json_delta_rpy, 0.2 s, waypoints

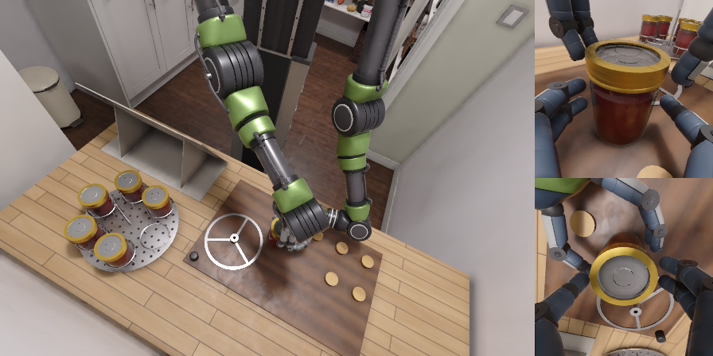R 391 194 113, 0 0 -100, 97 23 0, 77, tips 0 -48 146, 12 46 147, -12 46 147. L 384 202 63, 59 -78 -21, -79 -61 0, 81, tips 0 50 145, 12 -49 146, -12 -48 146. Base. Camera 703 122 800, -56 -2 -83, -26 95 15

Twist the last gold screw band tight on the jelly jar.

{"right": {"position": {"x": 0.6, "y": 0.7, "z": -1.9}, "rotation": {"roll": 0.0, "pitch": -0.2, "yaw": -0.1}, "grip": 0.62, "thumb": {"thumb_x": 0.0, "thumb_y": -0.9, "thumb_z": -0.9}, "index": {"index_x": 0.0, "index_y": -0.1, "index_z": 0.0}, "middle": {"middle_x": 0.0, "middle_y": -0.3, "middle_z": 0.0}}, "left": {"position": {"x": -0.4, "y": 0.5, "z": 0.2}, "rotation": {"roll": 0.8, "pitch": 0.5, "yaw": 0.0}, "grip": 0.65, "thumb": {"thumb_x": 0.0, "thumb_y": 0.3, "thumb_z": 0.0}, "index": {"index_x": 0.0, "index_y": -0.4, "index_z": 0.0}, "middle": {"middle_x": 0.0, "middle_y": -0.4, "middle_z": 0.0}}, "base": {"forward": 0.7, "left": 0.3, "turn_left": 0.0}}
